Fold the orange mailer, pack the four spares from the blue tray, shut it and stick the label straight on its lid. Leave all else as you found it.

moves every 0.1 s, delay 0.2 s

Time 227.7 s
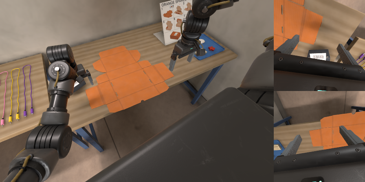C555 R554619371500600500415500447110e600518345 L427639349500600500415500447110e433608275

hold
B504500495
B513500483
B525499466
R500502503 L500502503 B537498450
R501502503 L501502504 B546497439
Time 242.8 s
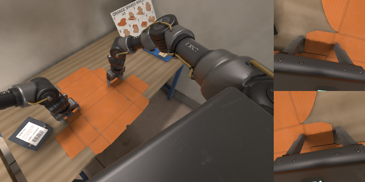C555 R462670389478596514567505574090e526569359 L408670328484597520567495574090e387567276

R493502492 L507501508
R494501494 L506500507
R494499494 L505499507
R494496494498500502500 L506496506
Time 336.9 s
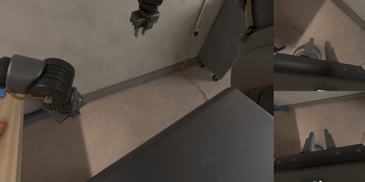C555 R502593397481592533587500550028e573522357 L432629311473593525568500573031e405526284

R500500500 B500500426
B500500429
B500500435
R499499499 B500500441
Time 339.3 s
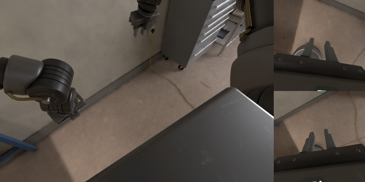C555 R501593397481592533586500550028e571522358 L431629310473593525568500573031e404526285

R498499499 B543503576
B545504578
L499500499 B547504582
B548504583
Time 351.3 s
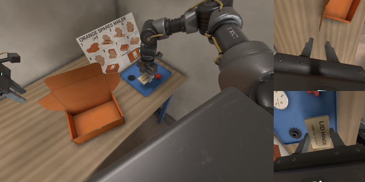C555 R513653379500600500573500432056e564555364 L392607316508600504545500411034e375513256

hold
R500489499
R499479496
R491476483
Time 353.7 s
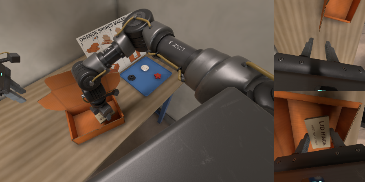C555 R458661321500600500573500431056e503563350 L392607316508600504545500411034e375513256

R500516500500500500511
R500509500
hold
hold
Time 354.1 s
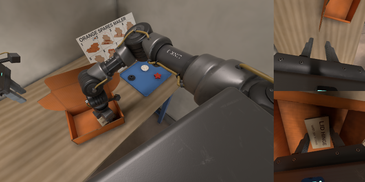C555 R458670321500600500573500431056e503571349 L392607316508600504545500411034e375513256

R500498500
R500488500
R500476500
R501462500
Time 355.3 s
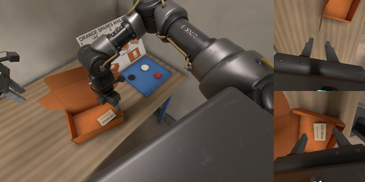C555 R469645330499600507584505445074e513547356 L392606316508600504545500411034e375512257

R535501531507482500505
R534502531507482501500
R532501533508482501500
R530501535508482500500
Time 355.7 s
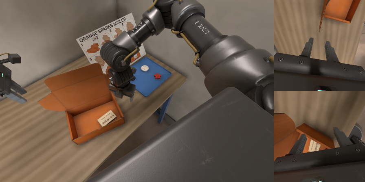C555 R483646343495599516595509470079e529546361 L392608316508600504545500411034e375513257

R527501536508482500505
R524500537507482500500e548500501
R522500538507481500503e549500498
R520500539507481501500e547502497
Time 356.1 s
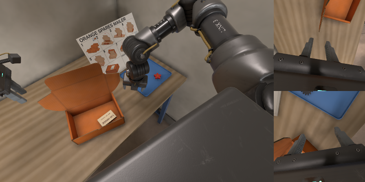C555 R496647357489596525599512496084e548547364 L392607316508600504545500411034e374513256

R518500541508481501500e546506495
R516501542508482501500e544512493
R513501543508482501505e539513492
R511500545508481501500
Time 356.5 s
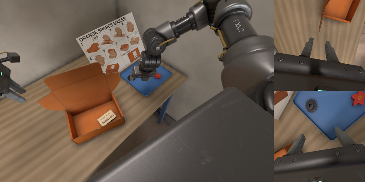C555 R504646373481594530596512524087e568547363 L392607316508600504545500411034e375512256

R509500545507481500500
R508500545507481500500
R507500546508481501505
R508501545508482501500
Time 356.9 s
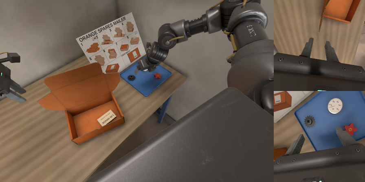C555 R509647391472590534587509548092e580551360 L392607316508600504545500411034e374513256

R508501543507482501500
R506500536506485500500
R504500526505489500500e500508499
R501499514
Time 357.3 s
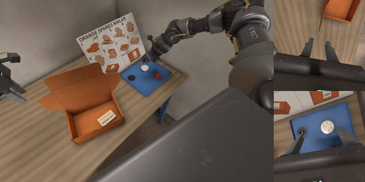C555 R512647410463586534571503570097e583553359 L392607316508600504545500411034e375513256

R501499505501498500500
R500499500
hold
hold
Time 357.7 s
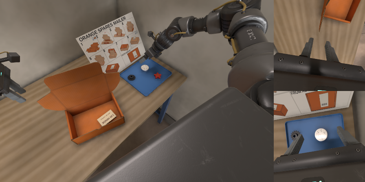C555 R513647417459585533564500577097e583554359 L392606316508600504545500411034e375512256

hold
R499510499500500500497
R499521499
R499534499
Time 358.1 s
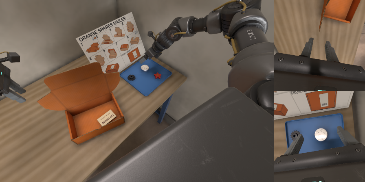C555 R513647417459585534564500577097e583555359 L392606316508600504545500411034e375512256

R499540499500500500497
R499539499
R499531499501500500497
R499520499
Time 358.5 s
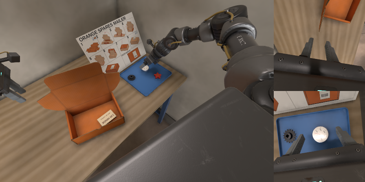C555 R513661416459585533564500577091e579562360 L392606316508600504545500411034e375512256

R500513499500501501497
hold
R500502500500500500500
hold
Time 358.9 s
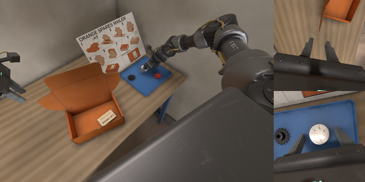C555 R513669416459585534564501577085e576569360 L392606316508600504545500411034e375512256

R500500500500500500497
R500500500500500500500
R500500500500500500497
hold
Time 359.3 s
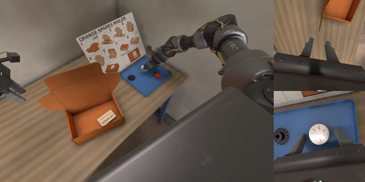C555 R513669416459585534564500577082e575569359 L392606316508600504545500411034e375512256

R500500500500500500497
hold
R500500500500500500497
hold
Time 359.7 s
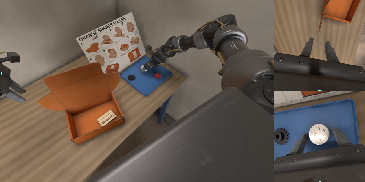C555 R513669416459585534564500577076e575569359 L392606316508600504545500411034e375512256

R500500500500500500497
hold
R500500499500500500497
hold
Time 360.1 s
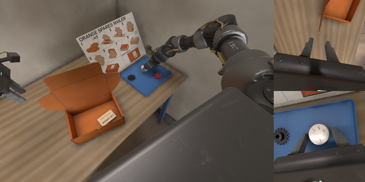C555 R513669416459585534564500577070e575569359 L392606316508600504545500411034e375512256

R500500500500500500497
hold
R500500500500500500497
hold
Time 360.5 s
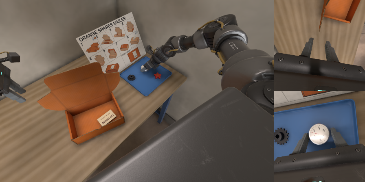C555 R513669416459585534564500577064e575569359 L392606316508600504545500411034e375512256

R500500500500500500497
hold
R500500500500500500497
hold
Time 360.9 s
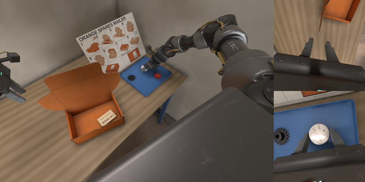C555 R513669416459585534564500577058e575569359 L392606316508600504545500411034e375512256

R500499500500500500497
R500493500
R500485500
R499475500
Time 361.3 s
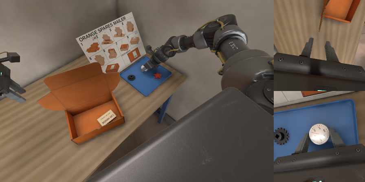C555 R513669416459585534564500577056e575569359 L392606316508600504545500411034e375512256

R500469499
R500466500e511476499
R500467500e508477500
R500480500
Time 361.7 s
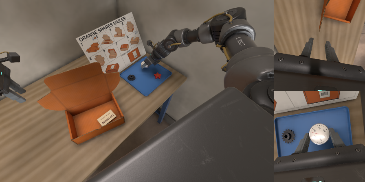C555 R513659416459585534564500577056e579563359 L392606316508600504545500411034e375512256

R500492499
hold
hold
R500488500
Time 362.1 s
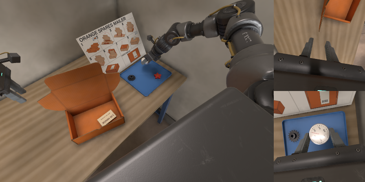C555 R513652416459585534564500577056e581558359 L392607316508600504545500411034e375513256

R499478496
R494476479500501500500
R488484461
R484491449500502500500
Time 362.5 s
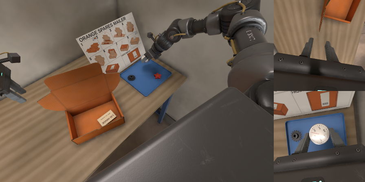C555 R513647415459585534564500577056e583555359 L392607316508600504545500411034e375513256

R484497446
R484499445500502500500
R483499445e495499503
R481499446500502500500e485499506
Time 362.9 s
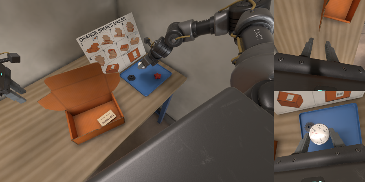C555 R507644395460585535566500575056e587553358 L392607316508600504545500411034e375513256

R479500447499502500500e476500508
R475500448499502500500e466502511
R472500450500502500500e453501513
R468500452500502500500e439499514
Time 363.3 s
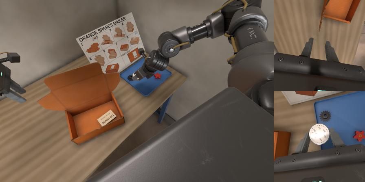C555 R499643373461585536568500573056e582553359 L392607316508600504545500411034e375513256

R466500454500502500500e424494510
R462499457499502500500e415492504
R459499459500502500500
R456499462500503500500
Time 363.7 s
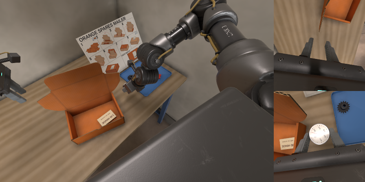C555 R486643353462585538570500571056e558553364 L392607316508600504545500411034e375513256

R455499464
R454499466500503500500
R454500466e427496467
R454502467499502500500e438497466
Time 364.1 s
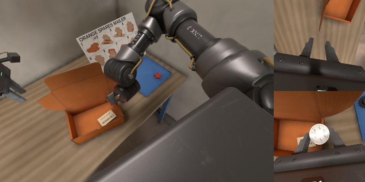C555 R468643338463585538572500569056e521550359 L392607316508600504545500411034e375512256

R456506471499502500500e451504468
R463519482500502500500e468519477 Le500500499
R472533494e485531487
R481541505e499535496
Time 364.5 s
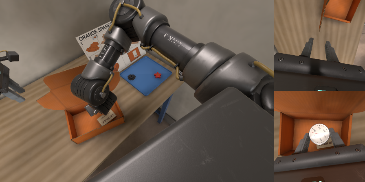C555 R449643326464585539574500567056e495547346 L392605316508600504545500411034e375511256

R488545510e506536501
R492537511e507528501
R495527509
R496520506
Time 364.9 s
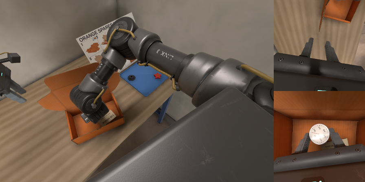C555 R441661327465585540575500566056e492563342 L392607316508600504545500411034e375513256

R498516505500500500511
R499510503
R500504502
hold
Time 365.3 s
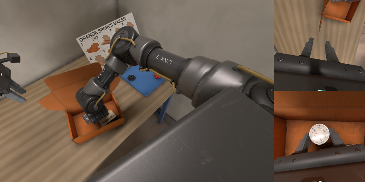C555 R439669330465585540575500566056e493570342 L392607316508600504545500411034e375513257

hold
hold
R503489497
R506477494
R509462490
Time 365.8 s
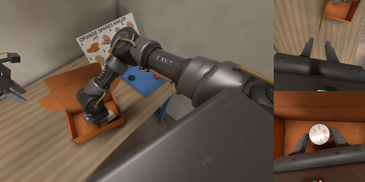C555 R439670330465585540575500566067e493570342 L392607316508600504545500411034e375513256

R513454488e493465500
R519451489499503500500e493459500
R526456494497508500503e494452498
R533471503495513500500e502462503
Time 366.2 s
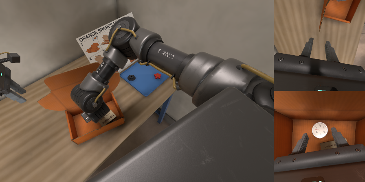C555 R443656326464585539575501566067e492561343 L392607316508600504545500411034e375513256

R538486511494517500505e508472506
R541498515493519500500e516487512
R540501516493519501500e521493515
R539503516493519501500
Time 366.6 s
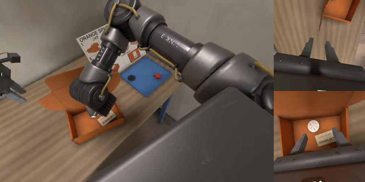C555 R455644327470587540584505554072e493546345 L392607316508600504545500411034e375513257

R538503516493519501504
R537502517493519500500
R535502518493519500500
R532502519494518501500
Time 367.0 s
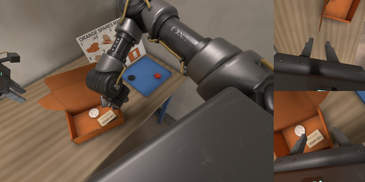C555 R471644333479590538595511528076e504544351 L392606316508600504545500411034e375512256

R529502521494519501504
R525502522493519501500e541498514
R522502524493519501500e542495512
R518502526493518501500
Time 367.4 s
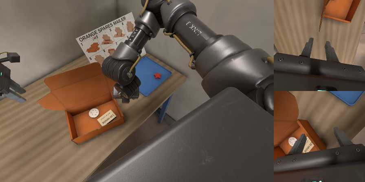C555 R485645341487593534599513501080e520544359 L392606316508600504545500411034e375512256

R514502528493518501505
R511502530493518501500
R508502531493518501500
R505502533494519501500
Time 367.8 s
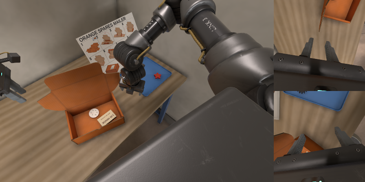C555 R492646351494596526595513473085e536543363 L392607316508600504545500411034e375513256

R501502535494519501504
R498502536493519501500
R497502538493519501500
R496502538494518501500
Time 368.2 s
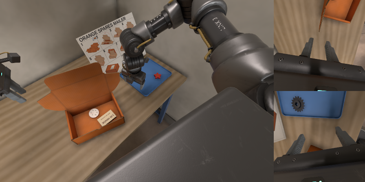C555 R495647365498598518585511448089e544544364 L392607316508600504545500411034e375513256

R495501538494518502504e491505499
R495501537494518502500e488504499
R495501537494518501500
R495501530495515501500
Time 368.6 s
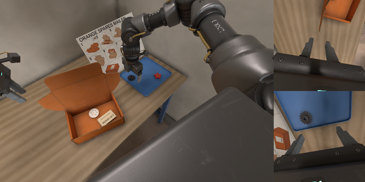C555 R493648380500600508568506427093e544546364 L392606316508600504545500411034e375512256

R496501522497511501500
R498500512498506500500
hold
hold
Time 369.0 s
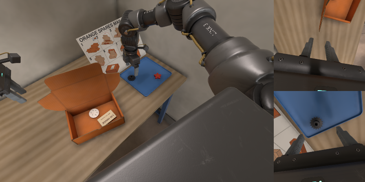C555 R491649393500600500550500414093e537550363 L392607316508600504545500411034e375513256

hold
hold
R500510501501500500497
R500521502
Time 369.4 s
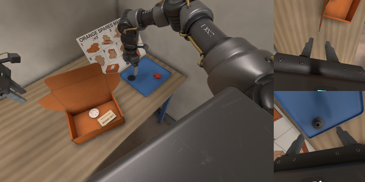C555 R491649394500600500549499413093e536550363 L392607316508600504545500411034e375513257

R500534502500500500500
R500540502500500501497
R500539501
R500531501500500500497
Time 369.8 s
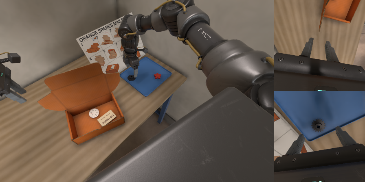C555 R491656395500600500549500413090e534556363 L392607316508600504545500411034e375513257

R500520500
R500513499501500500497
R500506500
R500502500500500500497
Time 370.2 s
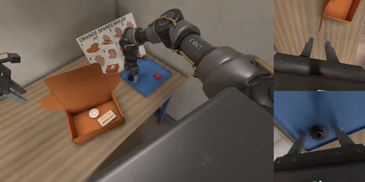C555 R491670395500600499549499413084e530566360 L392607316508600504545500411034e375513256

hold
R500500500500500500497
hold
R500500500500500500497
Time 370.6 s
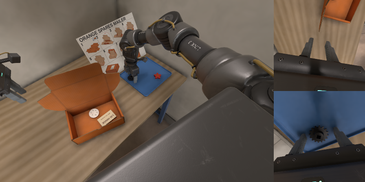C555 R491671395500600500549500413078e529567360 L392607316508600504545500411034e375513256

hold
R500500500500500500497
hold
R500500499500500500497
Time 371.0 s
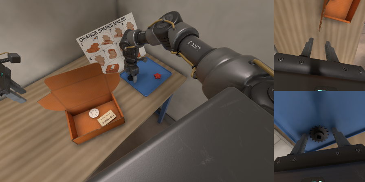C555 R491671395500600500549500413072e529567360 L392607316508600504545500411034e375513256

hold
R500500500500500500497
hold
R500500500500500500497
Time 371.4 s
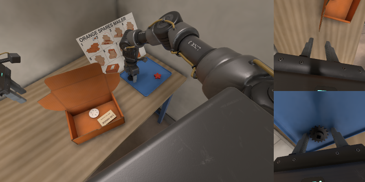C555 R491671395500600500549500413066e530567360 L392607316508600504545500411034e375513256

hold
R500500500500500500497
hold
R500500500500500500497
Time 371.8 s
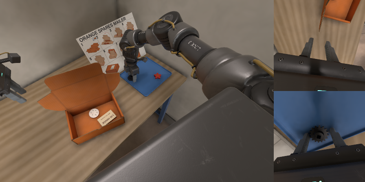C555 R491671395500600500549500413060e529567360 L392607316508600504545500411034e375513256

hold
R500500499500500500497
hold
hold
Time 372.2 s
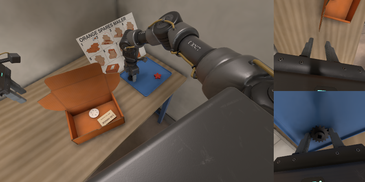C555 R491671395500600500549500413053e529567360 L392607316508600504545500411034e375513256

hold
R500496500
R500489500
R500480501
R501472500
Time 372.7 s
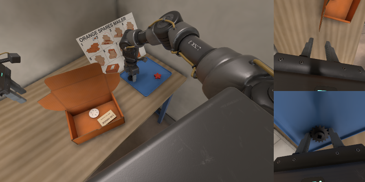C555 R491670395500600500549500413053e530567360 L392607316508600504545500411034e375513256

R501467500
R500465500e508473504
R500473500e505478502
R500485499
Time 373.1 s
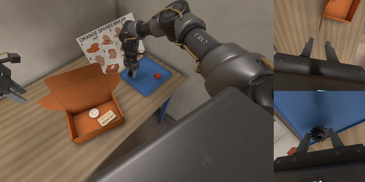C555 R491659395500600500549500413053e533560362 L392607316508600504545500411034e375513256

hold
hold
hold
R500489500
